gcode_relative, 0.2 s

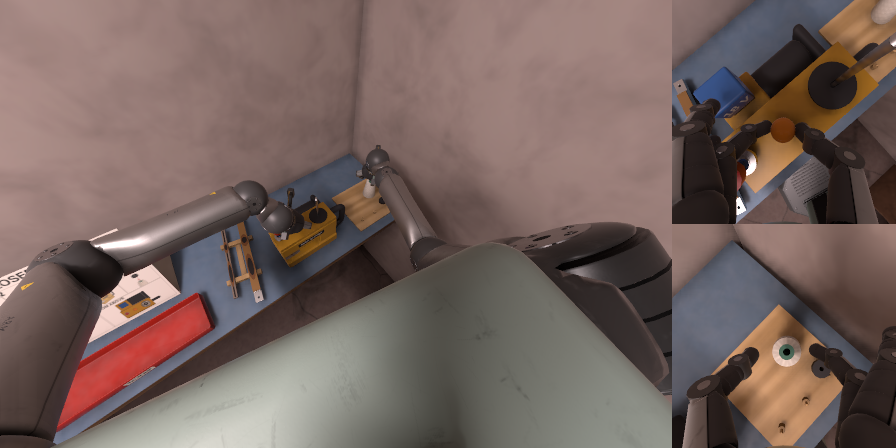R 669 -448 124, 43 -27 -86, -52 -85 1, 58, tips 0 -39 145, 23 103 129, 0 37 147, -23 102 129. L 536 -70 194, 42 -21 -88, -55 -83 -6, 24, tips 0 21 144, 23 -78 145, 0 -21 147, -23 -83 142. Base. Camera 117 -30 842, 47 -22 -85, -41 -91 0

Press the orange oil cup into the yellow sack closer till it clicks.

T1 G91 G1 X-1.9 Y-2.8 Z-15.7 A0.5 B-0.1 C0.0 S59.0
T2 G91 G1 X-0.4 Y-0.6 Z0.5 A0.0 B0.0 C0.0 S23.0
T2 M100 (thumb) 0.0 1.1 -0.3
T2 M100 (middle) 0.0 -1.7 -1.2
T2 M100 (ring) 0.0 0.3 -1.2
